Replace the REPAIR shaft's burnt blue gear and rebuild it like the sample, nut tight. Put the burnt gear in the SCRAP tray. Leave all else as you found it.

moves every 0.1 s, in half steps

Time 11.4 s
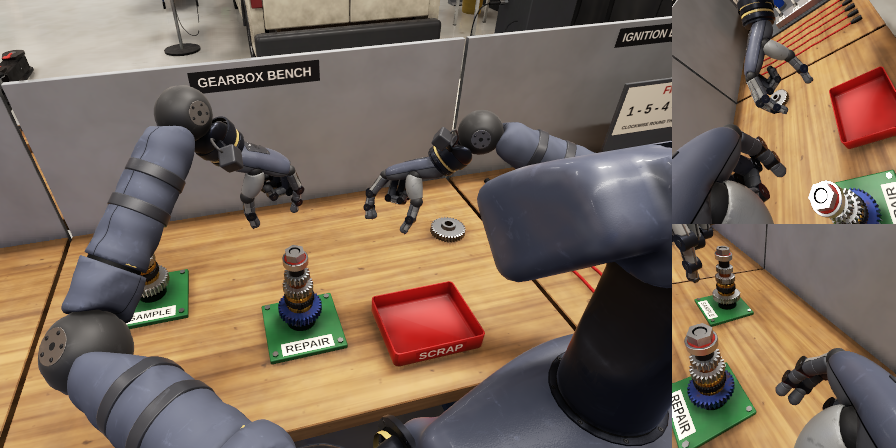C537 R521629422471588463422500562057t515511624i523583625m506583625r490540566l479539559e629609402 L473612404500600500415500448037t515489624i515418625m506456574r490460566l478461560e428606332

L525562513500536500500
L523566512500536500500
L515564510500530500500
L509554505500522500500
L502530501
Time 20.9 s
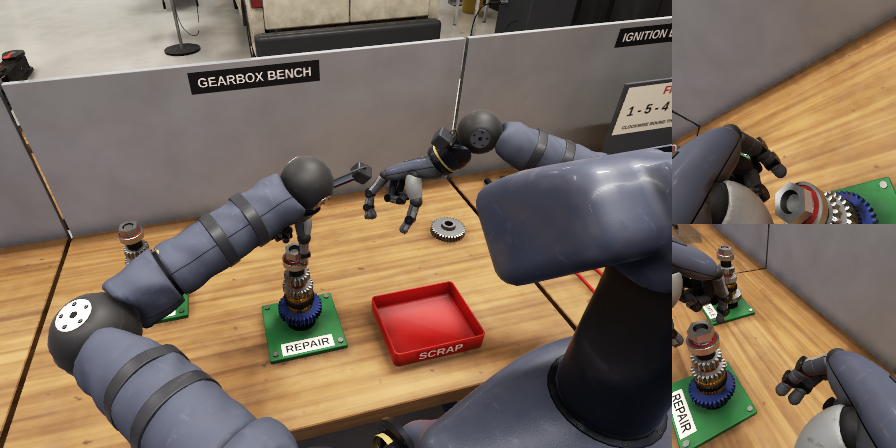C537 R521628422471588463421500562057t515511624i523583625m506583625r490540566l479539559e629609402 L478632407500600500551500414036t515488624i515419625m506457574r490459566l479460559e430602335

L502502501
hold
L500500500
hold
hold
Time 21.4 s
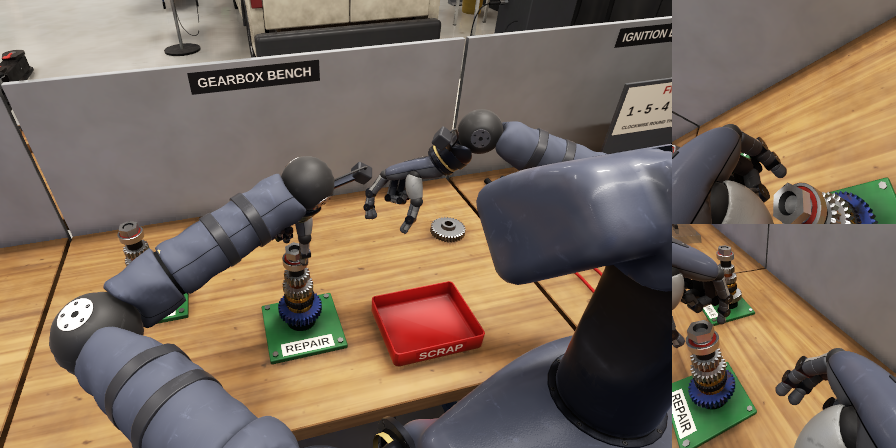C537 R521628422471588463421500562057t515511624i523583625m506583625r490540566l479539559e629609402 L479632407500600500551500414036t515488624i515419625m506457574r490459566l479460559e430603335

hold
L507504488
L511508479
L510508478500506500500
L503504481500514500500
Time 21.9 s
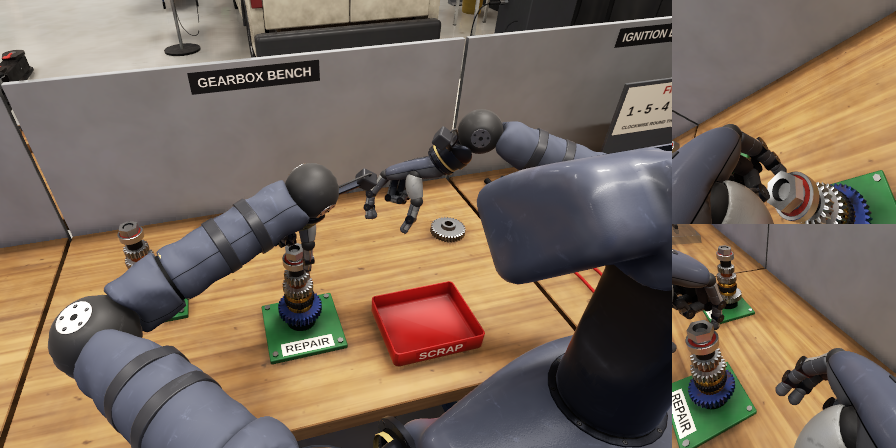C537 R521628422471588463421500562057t515511624i523583625m506583625r490540566l479539559e629609402 L480633404500600500550500413036t515488624i515418625m506457574r490459566l479460559e430604334

L489502474500516500500
L479500459500516500500i500504500
L494500452500518500500i501506500
L520500454500518500500i501509500e487494477
L542498477500518500500i502510500
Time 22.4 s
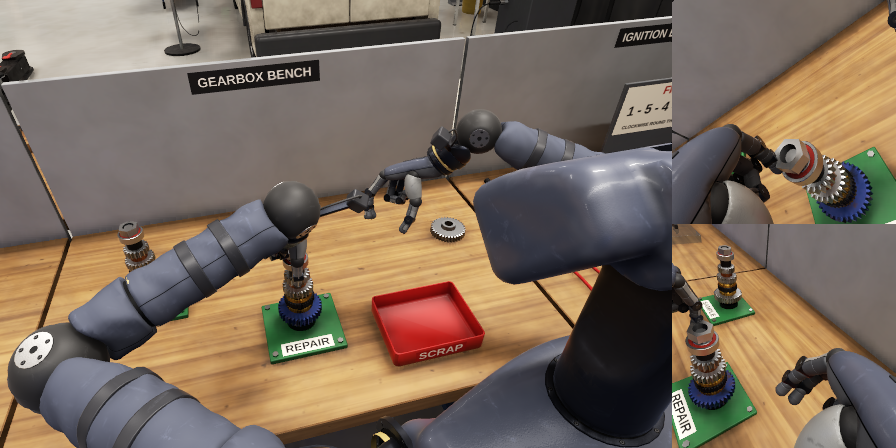C537 R521628422471588463421500562057t515511624i523583625m506583625r490540566l479539559e629609403 L478634395500600501536501407038t515488624i513414625m506457574r490459566l479460559e424604325

L552498505498518499500i503509500
L541500533498518499500
L512502550498518499500i501499500
L477502542500518500500i500496500
L459500530500516500500i499496500
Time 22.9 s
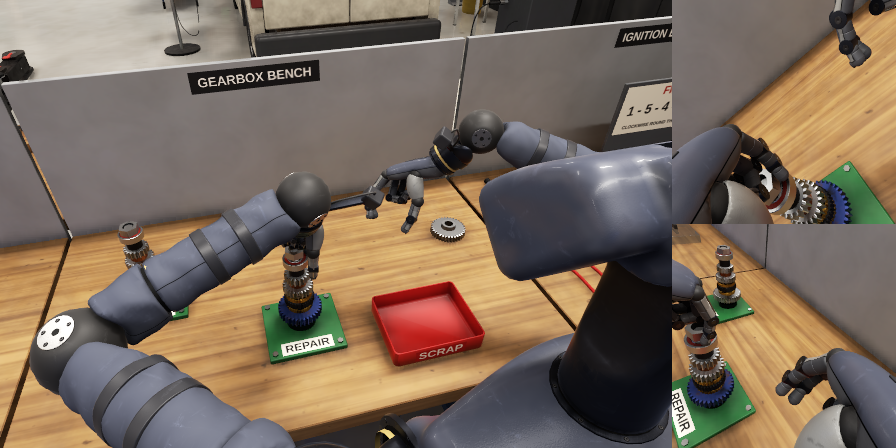C537 R522629422471588463421500562057t515511624i523583625m506583625r490540566l479539559e629609402 L484634402500600500520500402033t515488624i516422625m506457574r490459566l479460559e426604330

L467498523502516501500i499496500
L482498522503514499500
L492494519501508498500
L493490512
L495492504
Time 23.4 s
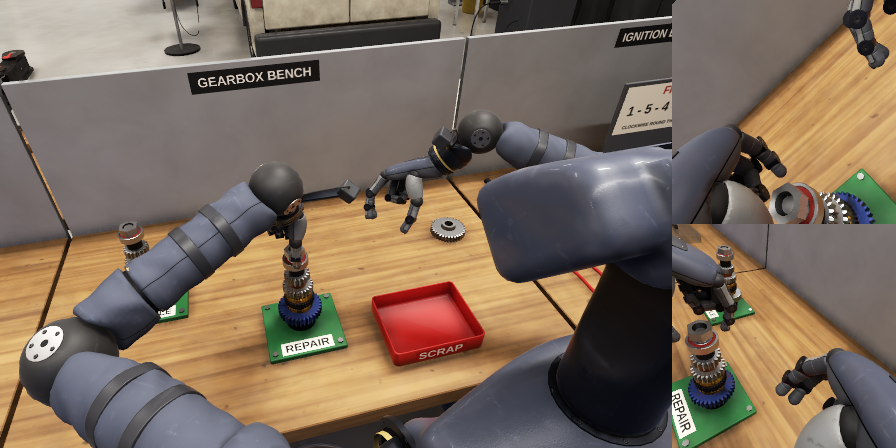C537 R521629422471588463421500562057t515511624i523583625m506583625r490540566l479539559e629609402 L479633408500600500511500401035t515488624i515418625m506457574r490459566l479460559e425605328

hold
hold
hold
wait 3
L499498497
hold
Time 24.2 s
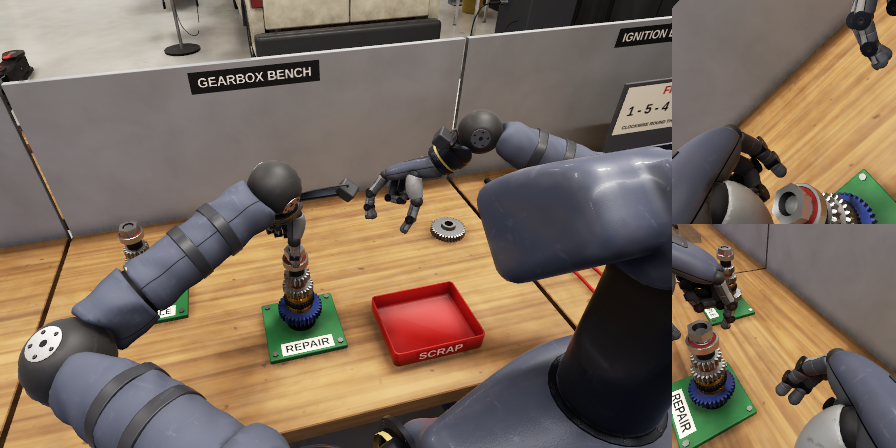C537 R521628422471588463421500562057t515511624i523583625m506583625r490540566l479539559e629609402 L479632407500600500511500401035t515488624i515418625m506457574r490459566l479460559e425605328

hold
L500500500
hold
Lt500491500i500509500
L500502500t500487500i500512500
Lt500488500i500512500
Lt500490500i500511500
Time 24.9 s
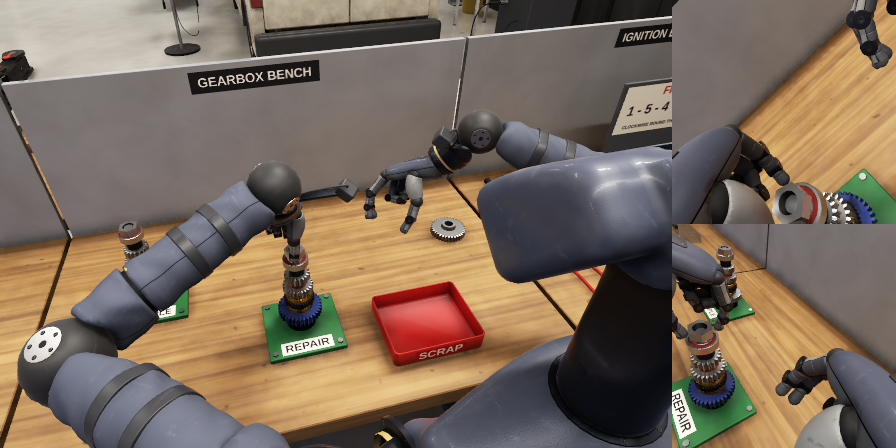C537 R521628422471588463421500562057t515511624i523583625m506583625r490540566l479539559e629609402 L478632407500600500511500401019t515477624i515430625m507457574r490459566l479460559e425605328

R497486501501496498500 Lt500501500i500501500
R491460500504488497500 Lt501496499i501505499m500500499r500500498l500500499
R478440499507478495500 Lt501489497i502511497m500500497r500500497l500500497
R459438501511470492500 Lt501485496i502514496r500500497
R441448500513464493500 Lm500500497r500500497l501499498
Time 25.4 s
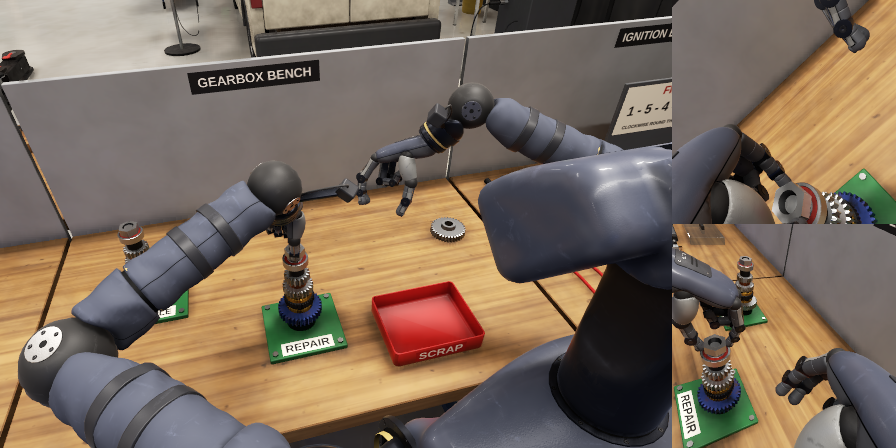C537 R518620422478590463415500552057t515511624i523583625m506583625r490540566l479539559e619603406 L479632407500600500511500401016t515475624i516433625m507457572r490460564l478460557e425605328

R435466499514464494500 Lt501484496i502516496m500500497r500500497l501499498
R433484498514464496500 L500490500m500500497l501499498
R436494497514464496500 L501470498m500500497r500500497l500500498
R438502497515464497500 L490464497
R440510493514464499500 L470476493m500500497r500499497l500500498
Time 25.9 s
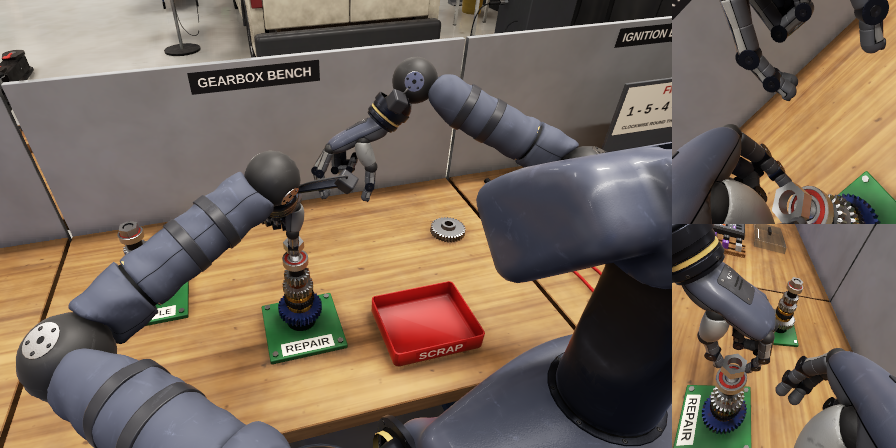C537 R501614423494595470402501520057t515511624i523583625m506583625r490540566l479539559e595598408 L478628407500600500511500401015t515475624i516433625m507456567r490460560l479459554e425603328

R441514491513464500500e426492490 L445506489500502500500
R442518489515464501500e432492487 L427542484m500500497r500499498l500499498
R444524486515464501500e433496485 L424570482e470530434
R448530483515464501500 L432586484e477532438
R453534482514464503500 L443594488500502500500t502484496m500498499r500499499e484534446
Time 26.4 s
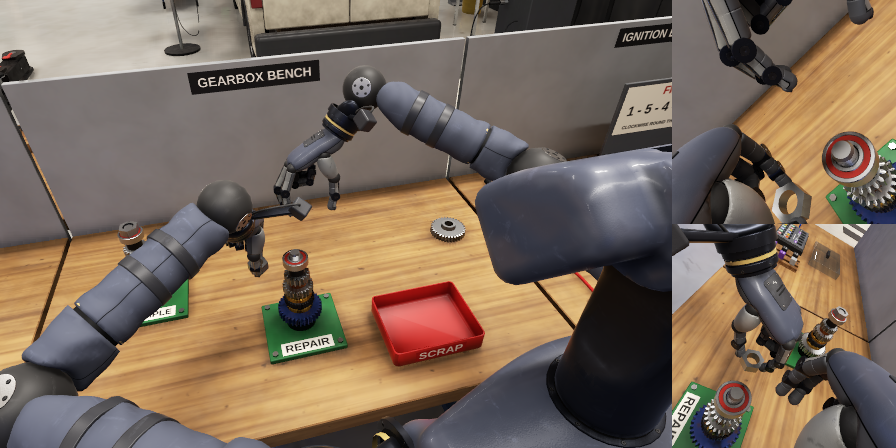C537 R485620420503599484401500483057t515511624i523583625m506583625r490540566l479539559e575597404 L460640403500600500510500401015t515475624i516433625m507456563r490459557l478459551e418608313

R458542477514466503500 L456602490e490536456
R465550468515466506500 L465604493
R477556458514464508500 L473606495
R492558455511468506500 L484602496502502501500
R507550456509474505500 L492590498
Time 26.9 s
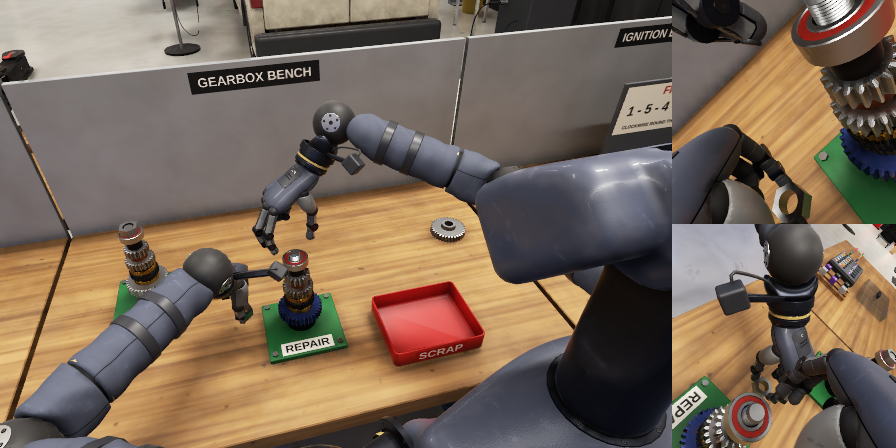C537 R477633411502600498412500452057t515511624i523583625m506583625r490540566l479539559e568604402 L451668402500600500508500400016t516475624i516433625m507454563r490458556l478458551e417619305

R513534468505484503500 L498568499
R510514485 L501542498500500500500
L501520498
R500498500500500500500
hold
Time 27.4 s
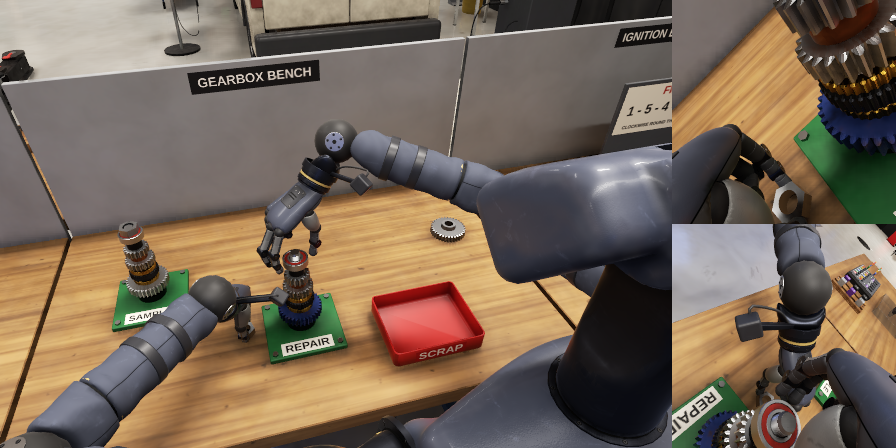C537 R478638407500600500416500446057t515511624i523583625m506583625r490540566l479539559e570608402 L451679401500600500508500400016t516475624i516433625m507454563r490458556l478458551e418623304

hold
hold
hold
R501502498t500506500i500496500m500496500 L500500500t501488497i501512496
R503504499t500513500i500488500m500488500 L500502500t500496499i500504499
Rt500513500i500488500m500488500 Lt500501500i500499500
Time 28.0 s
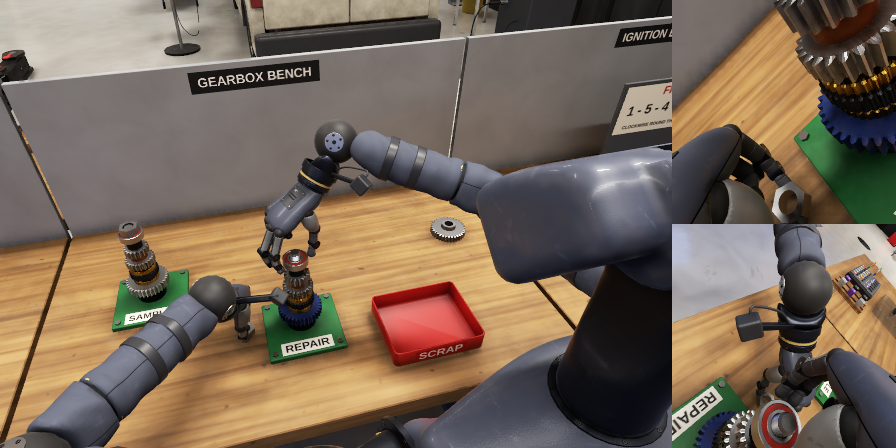C537 R478638407500600500416500446047t515516624i523578625m506578625r490540566l479539559e570608402 L451679401500600500508500400017t515475624i515433625m507454563r490458556l478458551e418623304

Rt500511500i500488500m500488500 Lt500502500i500498500
Rt500506499i500497499m500497499 Lt500503500i500497500
Rt502522494i499490497m500490496r500500498l500500498 Lt500504500i500496500
Rt504538487i498483495m500483493r500500497 Lt500511500i500488500m500501505r500500503l500501501
Rt504541484i498480495m499480492r500500497l501500497 Lt500511500i500488500m500502507r500501504l501502505
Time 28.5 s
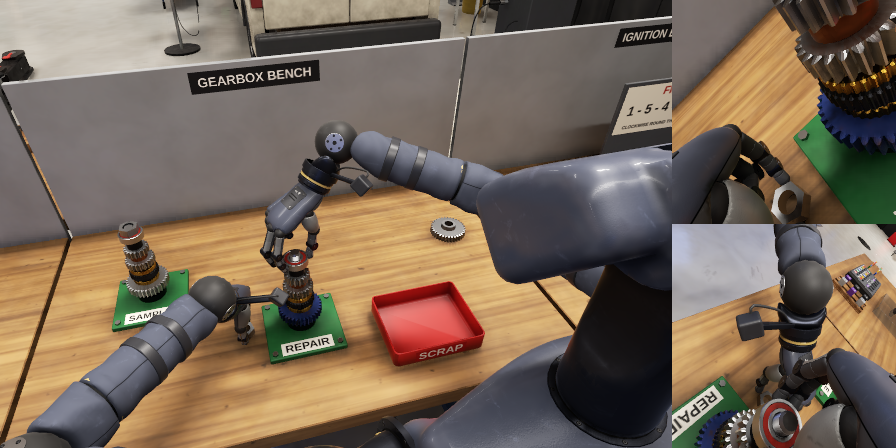C537 R479638407500600500416500446038t516521624i524573625m506575625r490540564l479539558e571608402 L451679401500600500508500400027t515482624i515425625m507455564r490458557l478459551e418623304

Rt504541484i497478494m499477492r500500497 Lm500502507r500502507l500501504
R500498500500506500500r500500497l501501498 Lm500500506l500501503
R500490500500540500500r500500497l500500498 Lm500500504r500501505l500500502
R500480500500578500500r500500497l500500498e553478519 Lm500500503r500500502
R500476500501594503500 Lr500500502l501500502
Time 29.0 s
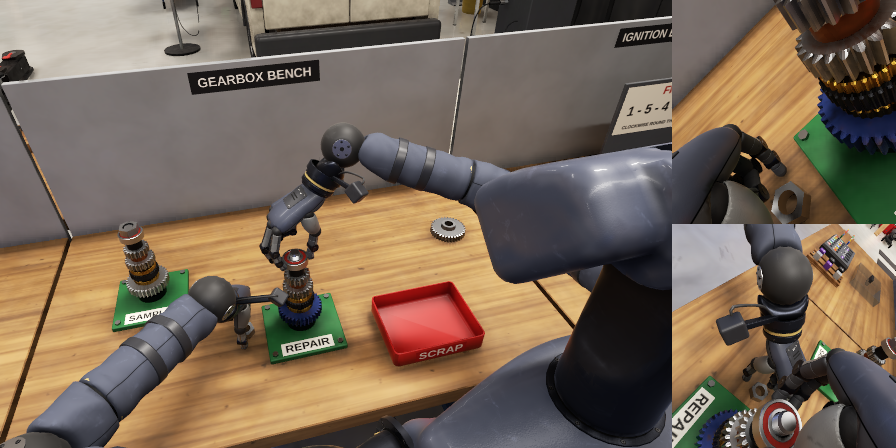C537 R479638407501600500407501464038t515521624i524573625m506574626r490540560l479540555e576607404 L451679402500600500508500400038t515490624i515417625m507456573r490460565l478460556e418623304

R500474500501596503500t505541483r500501497l500501498
R500476500499596502500e507470504 Ll500500502
R500476500500596500500e490468497
R500478500502600501500r499501499l500501499e469460490
R500478500502606501500e449454482
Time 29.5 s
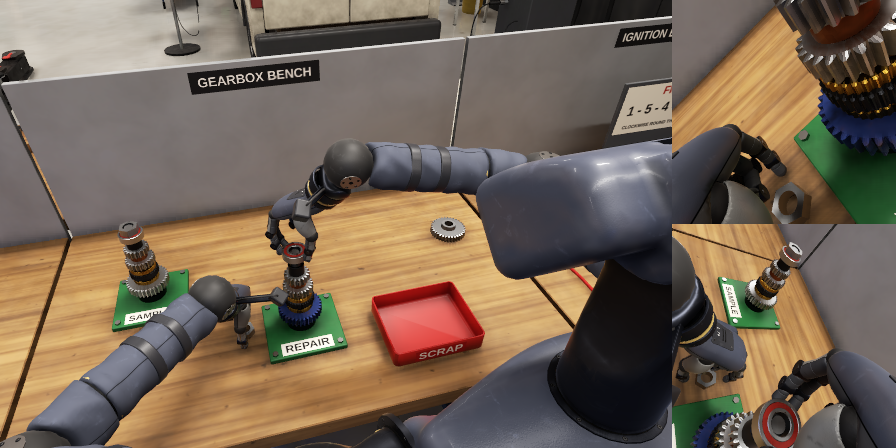C537 R479634407501600500413501549038t516521624i524573625m506574626r491541557l479541552e578598405 L451679402500600500508500400038t515490624i515417625m507457574r490460566l478460559e418623304

R500476500502604501500
R500470500500566500500t502541484r500502499l500501499
R501470503500524500500 L502496501
R510476519498502499500 L505472503500500496500
R516488538498494499500 L510444503500500491500e494476499
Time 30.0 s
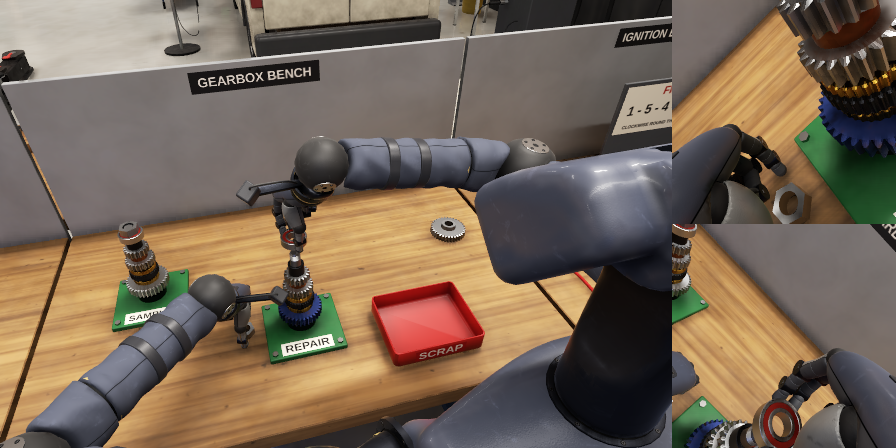C537 R479626409500600500455500589038t516521624i524573625m505574626r490543556l478542551e569591401 L451677402502600500508500400038t515490624i515417625m507457574r490460566l478460559e418622304

R523516560500488500500 L520420506501500480500e492468498
R528544571500484500500 L531408510503500470500
R528564574500482500500 L543408514503500465500
R525574568500478500500 L553416515502500462500
R521580559500476500500 L567426515504500463500
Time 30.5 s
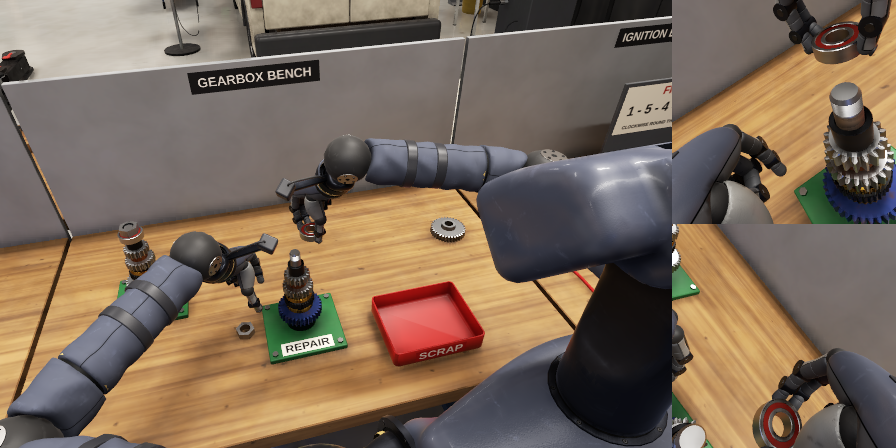C537 R485636425501600500444500583038t516521624i524573625m505574626r490543556l478542551e581600406 L460656404524597502508500400038t515490624i515417625m507457574r490460566l478460559e417616306

R518584551500478500500 L573440516503500465500
R514590542500478500500 L568468513502500474500
R513596534502478501500 L554496509502500483500
R509598525502480501500 L532506504e505504512
R507596517499482502500
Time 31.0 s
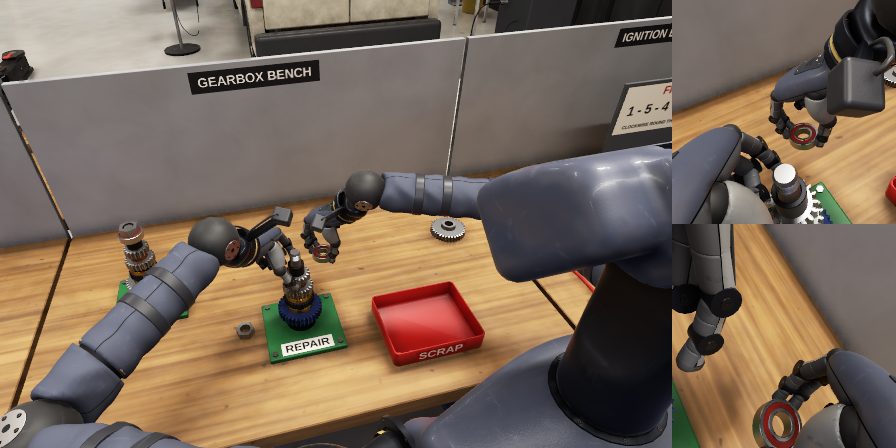C537 R489663437501600500426500568038t516521624i524573625m505574626r490543556l478542551e587614406 L478647407547588504508500400038t515490624i515417625m507457574r490460566l478460559e419618311

R504582509499486502500 L501500498
R503566504500492500500
R500544500
R501526498
R500510500502500501500
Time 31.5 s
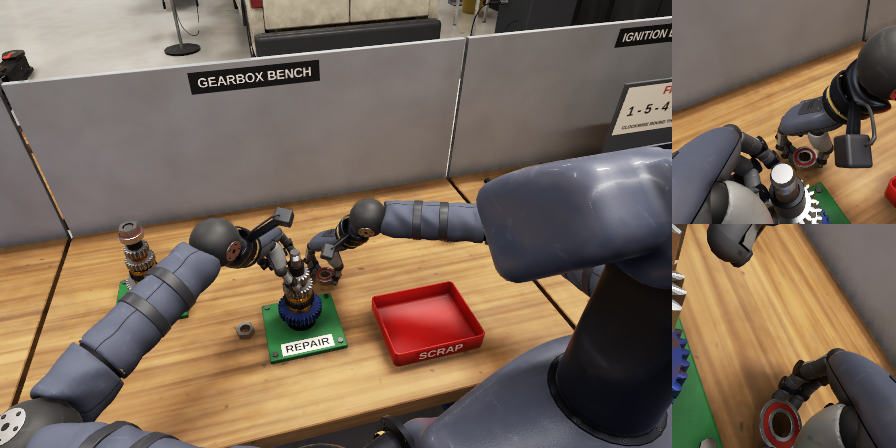C537 R490679439500600500422501562038t516521624i524573625m505574626r490543556l478542551e587623404 L478647407547588504508500400038t515490624i515417625m507457574r490460566l478460559e419618311

hold
hold
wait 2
Rt501532490i498483496m500483494 Lt500495500i500504500
R502500501t500511498i499494499m500494498 L499502502t500487500i500512500
Rt500499500i500501500m500501500 Lt500498500i500502500
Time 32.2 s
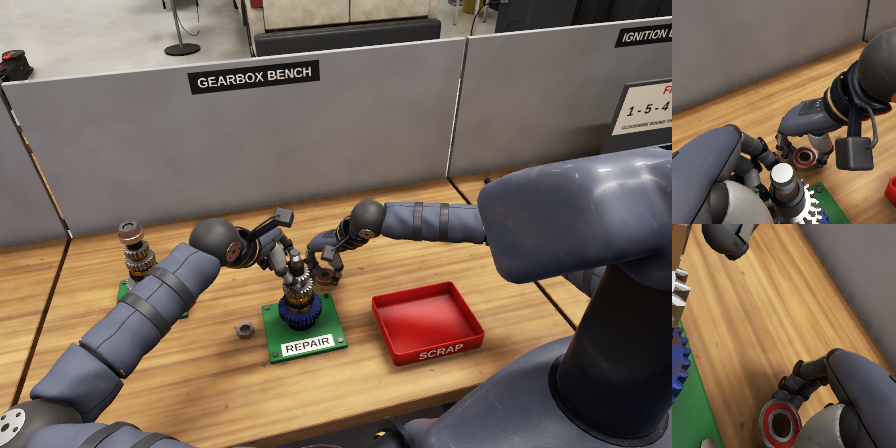C537 R490679439500600500422500562039t516520625i524573625m505574626r490543556l478542551e587623404 L478647407547588504508500400030t515484624i515422625m507457574r490460566l478460559e419618311

Rt500498500i500502500m500502500 Lt500493499i500507499m500500499r500500499l501500499
R500500500t500498500i500503500m500503500 L500500500t500488498i501511498m500500497r500500497l501500497
Rt500497500i500504500m500504500 Lt501483497i502516497
Rt500488499i500511500m500512500r500498504l501498502 Lm500500497r500500497l500500498
R500496500t500483499i500513500m501518499r500499504l500499503 Lt501482497i501516497m500500497r500500497l500500498
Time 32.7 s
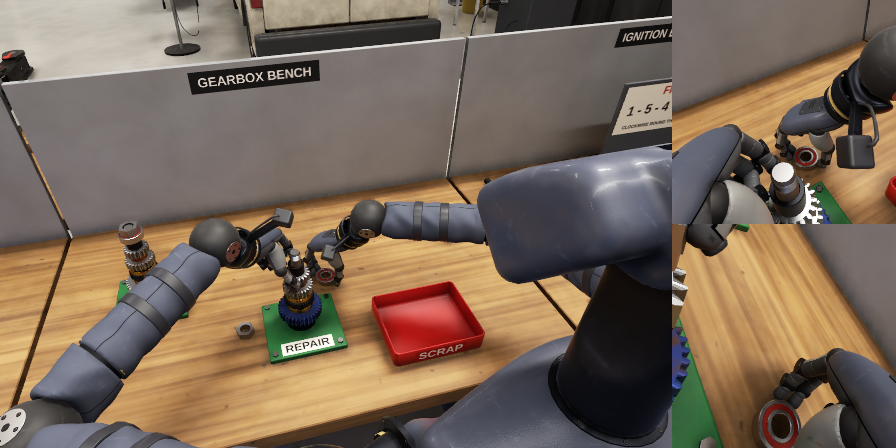C537 R490679439500600500422500562047t516516625i524578625m505579625r490543556l478542551e587623404 L478647407547588504508500400025t515482624i516426625m507457571r490460563l479460556e419618311

R500474496496500503500t499489500i500509500m501517499r500498507l501498505 L500496500m500500497r500500497l500500498
R500448491492500507500t499497500i500503500m501505500l500499503e513472509 L500490500m500500497r500500497l501499498
R500424479484500514500t500502500m500495500r500500503l501498503e524470510 L500476500t501483497m500500497r500500497l500499498
R498412465476500519500r500500502l501499503 L500460500
R498412453471500521500m500496500r500500502 L500446500m500500497r499499498l500500498
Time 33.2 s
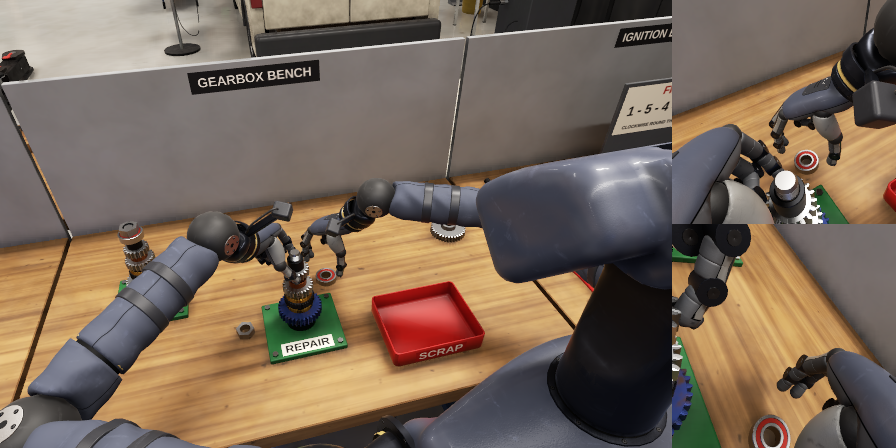C537 R490667435493599492422500562071t515504624i524589626m506591625r490541564l479539557e592618406 L478644407547588504508500400025t515481624i515426625m507457566r491460559l479459553e418616311

R494422447470500522500l500500502 L500438500
R487436436470498522500r500500501 L500432500
R482450427474498520500 L496434503m500499499r500499499l500499499
R479476434481500515500 L483452511
R477498449485500510500e496510498 L465478522
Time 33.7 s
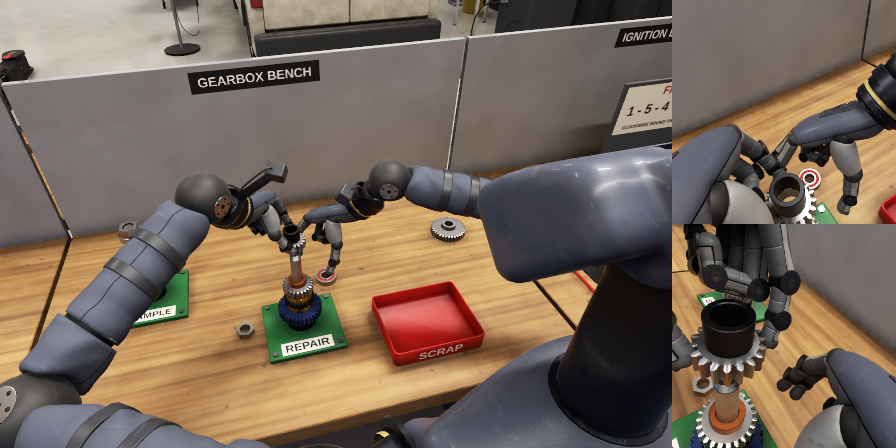C537 R485649416473590466422500562069t515505624i524589626m506589625r490540566l479539559e596619406 L476627408546588504508500400026t515481624i515426625m507456563r490459557l478459551e419610314

R485506474 L444510536m500499499r500498499e504502509
R495504493 L430536546e506512510
L430558546e508522511
L439568542e509524514
L446576537
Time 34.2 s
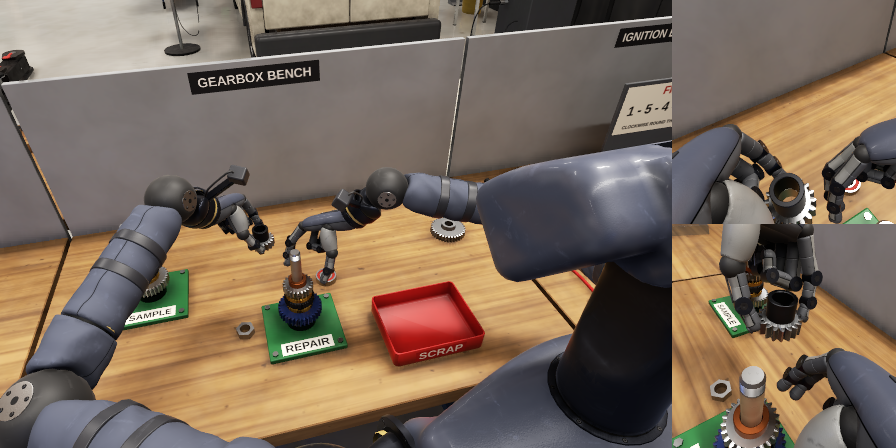C537 R483650413471588463421500562069t515505624i524589626m506589625r490540566l479539559e596620406 L460637420547588504508500400026t515481624i515426625m507455562r490457556l478458551e421614317

R500498500 L452584531
L459590526
L468592521
L475596516
L483596511
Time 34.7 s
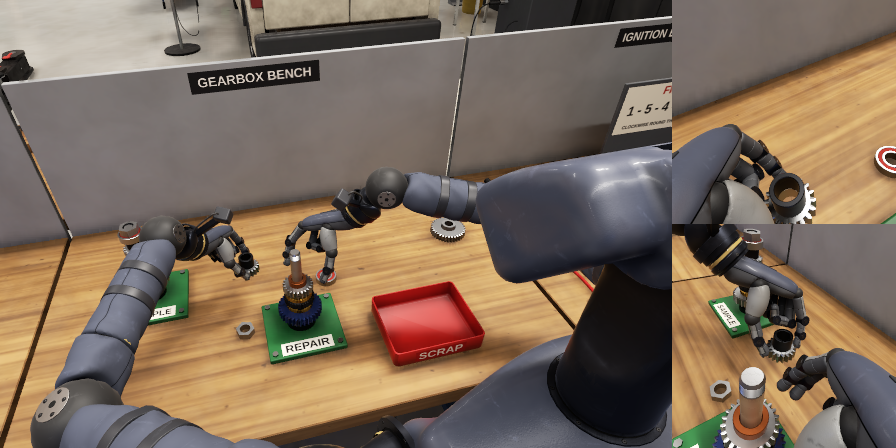C537 R483650413471588463421500562069t515505624i524589626m506589625r490540566l479539559e595620406 L449662427547588504508500400026t515481624i515426625m507455562r490457556l478458551e425625321

L490584506e514530508
L496566503
L497542501
L501524498500500500500
L500508500
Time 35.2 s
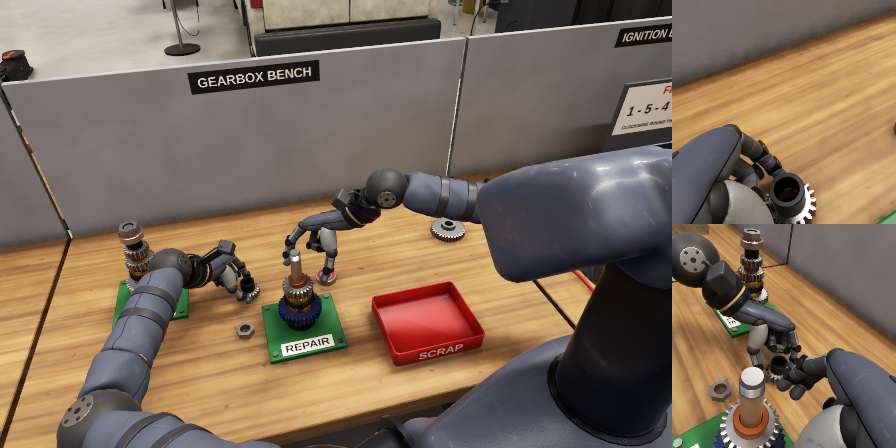C537 R483650413471588463421500562069t515505624i524589626m506589625r490540566l479539559e595619406 L448678428547588504508500400026t515481624i515426625m507455562r490457556l478458551e428631322

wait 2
L501498498
hold
Rt500499500i499502500m500494499
Rt499493501i496508501m499475490
Rt500487500i494513499m499462472
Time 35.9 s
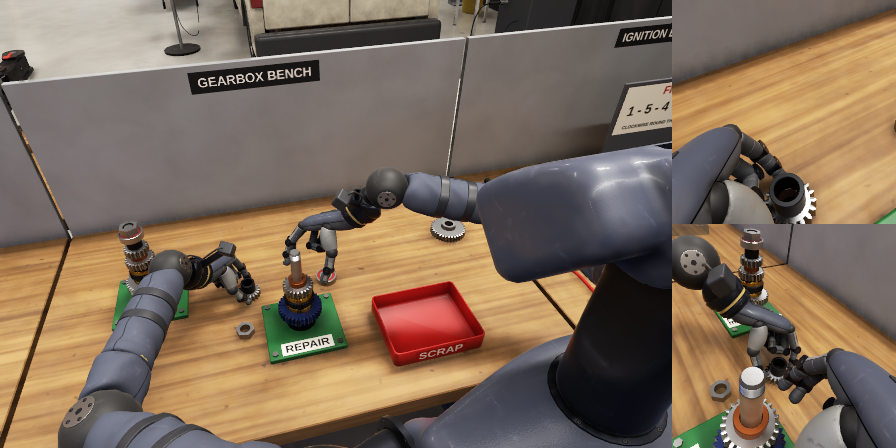C537 R483650413471588463421500562068t515502625i522593626m506578622r490540566l479539559e595620406 L448679428547588504508500400026t515481624i515426625m507455562r490457556l478458551e428631322

Rt500486499i493513498m500465458
Rt500491498m502482467
hold
Rm500498493
Rt500499500m500500494
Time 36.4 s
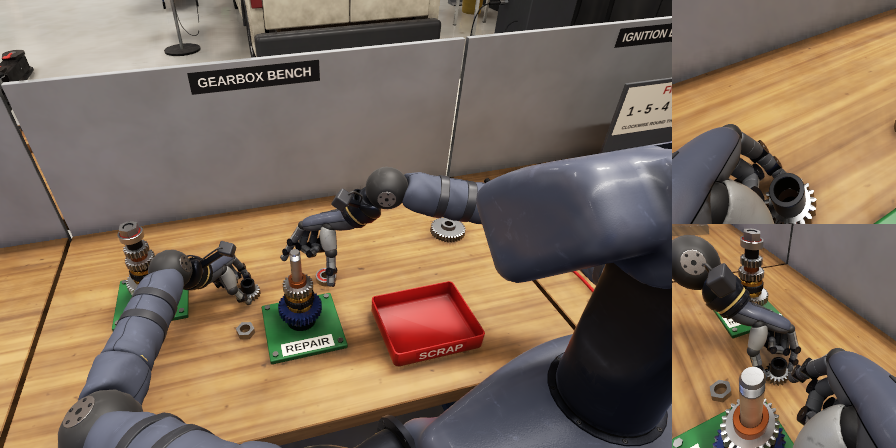C537 R483650413471588463421500562071t515488623i516605624m506543579r490540566l479539559e595620406 L448679427547588504508500400026t515481624i515426625m507455562r490457556l478458551e428631322

hold
hold
hold
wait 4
R499502497t500501500i499498501 Lt500484497
R492510489t500509502i499485502 L500500500t500492499i501508499
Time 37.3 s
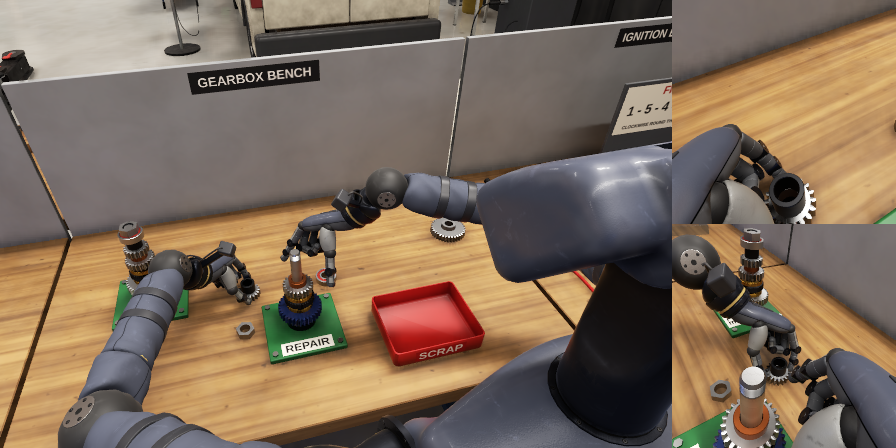C537 R483650412471588463421500562070t515489623i515604624m506544574r490540566l479539559e595620406 L448679428547588504508500400026t514481624i515426625m507455562r490457556l478458551e428631322

R486520479t500512501i500487501 L500502500t501500500i500499500
R482524474t500514501i500488500 Lt501502500i500498500
R484522478t500511500i500490500 Lt500503500i500497500
R491514486t500511500i500488500 Lt500503500i500497500
Rt500511500i500488500 Lt500508500i500492500m500501503r500502502l500501502
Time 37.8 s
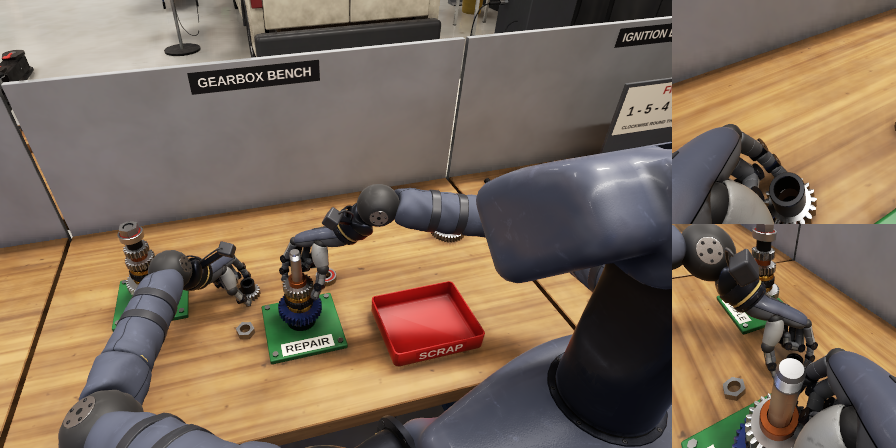C537 R479655408471588463421500562039t515509625i515582626m506544574r490540566l479539559e592623405 L448679428547588504508500400032t515485624i515421625m507455562r490457556l478458551e428631322

Rt500511500i500495500 Lt500510500i500490500m500502507r500501504l500501503
Rt500504500i500499500 Lm500502508r500503505l501503504
Rt501506499i501490499m500500499r500500499l500501499 Lm500501507r500501506l501501505
R500500500t501515498i502479497m500500497r500500497l500501498 Lm500500505
Rt502523496i503472494l501500497 Lr500499503l500500503
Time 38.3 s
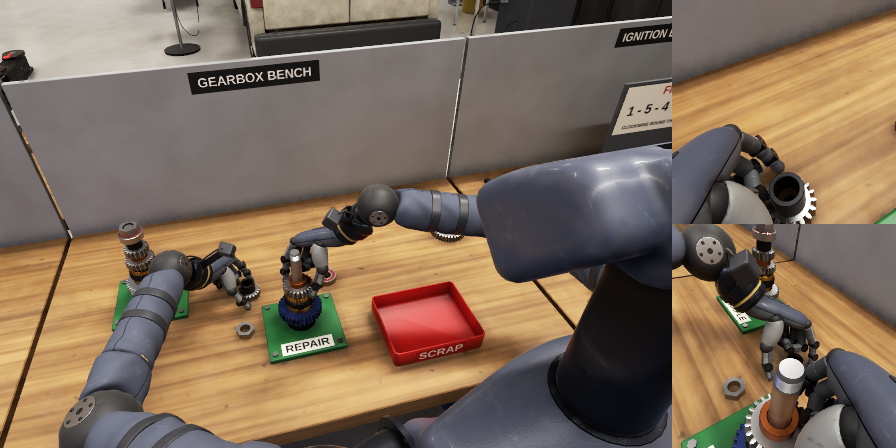C537 R479655408471588463421500562033t515513624i515579626m506544573r490540565l478539558e592623405 L448679428547588504508500400045t515495624i515412625m507457573r490460563l479461557e428631322

Ri503474494m500500497r500500497l501501497 Lr500500502
Rt502527495i503472493m500500497r500500497 Lr500500502l500500502
Rm500500497r500500497l500500498
Rm500500497r500500497l500500498
R501498498
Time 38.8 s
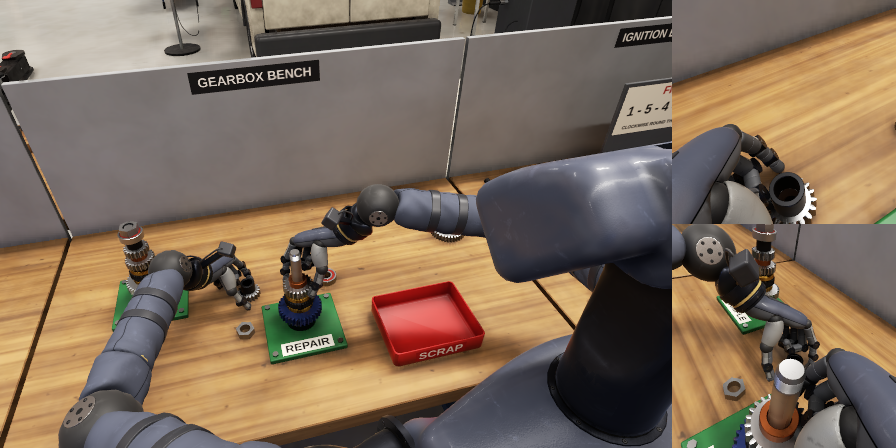C537 R479655408471588463421500562032t515514625i514578625m506544567r490540559l479540554e592623405 L448679428547588504508500400045t515495624i515412625m507457574r490459566l478461560e428631322

R501496498m500500497r500501497l500501498
R501490498 L501494498
R501472498m500500497l500501498 L506474494
R503452499r499501499 L513452489
R503438499 L531436471
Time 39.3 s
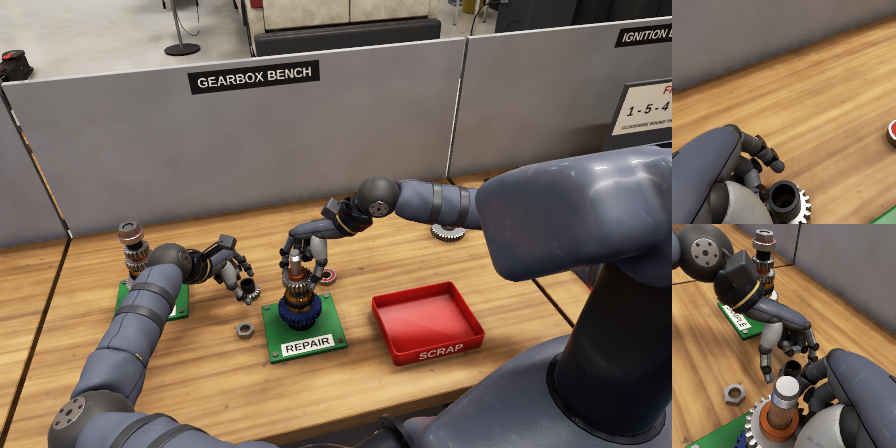C537 R479649408471588463421500562032t515514625i514578625m506544564r490542557l478541551e592620405 L450673426547588504508500400045t515495624i515412625m507457574r490459566l478461560e426629321

R503430499m500501499r500501499 L550430454
R503426499 L562438443
R501426498 L572452441e475474457
R501424498 L583470442
R504424500 L586484446
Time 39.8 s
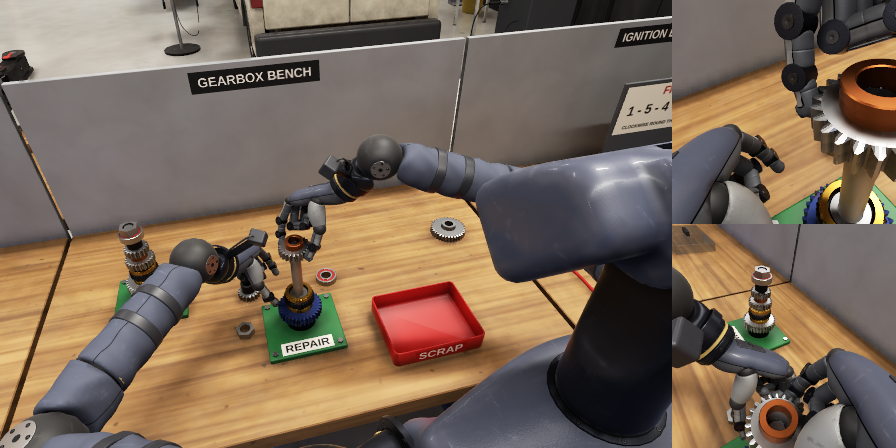C537 R479630408471588463421500562033t515514625i514578625m506545563r490542556l478541551e590611407 L468660411546589504508500400045t515495624i515412625m507457574r490459566l478461560e420623310

R518440512e509464505 L573502464
R532468529 L555514482
R551506548 L531512494
R565538560
R569560562
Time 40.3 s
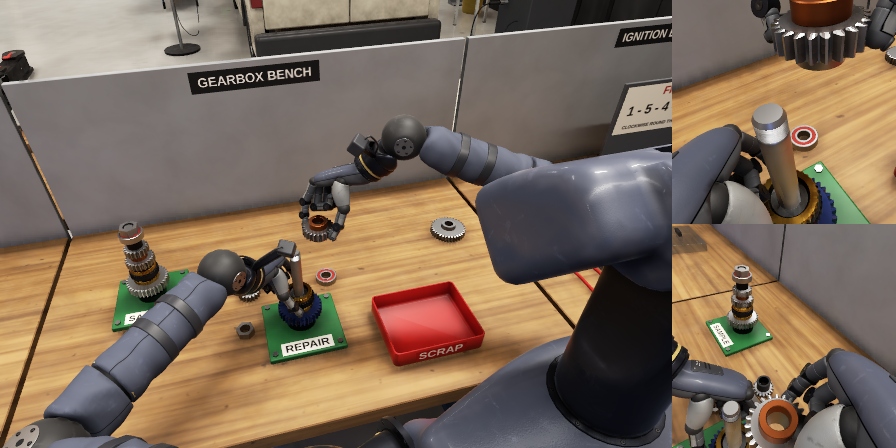C537 R489628417471588463421500562033t515513625i514578625m506545563r490542556l478541551e599610408 L478662407547588504508500400045t515495624i515412625m507457574r490459566l478461560e420625309

R565566557
R560572553
R556578548e550536488
R552586543e542536486
R546588541e533538486
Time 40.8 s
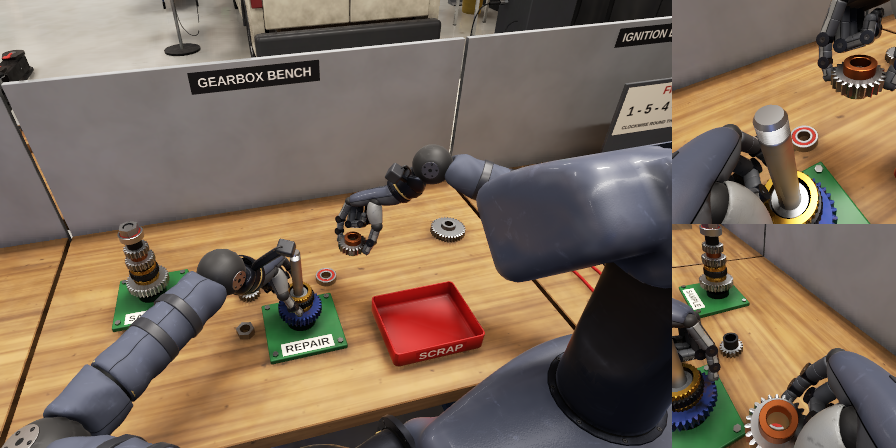C537 R506651432471588463421500562033t515513625i514578625m506545563r490542556l478541551e612621405 L478662407547588504508500400045t515495624i515412625m507457574r490459566l478461560e420624309

R538594534e525542484
R531596528e516542483
R520588518e508536486
R513574509
R505550503
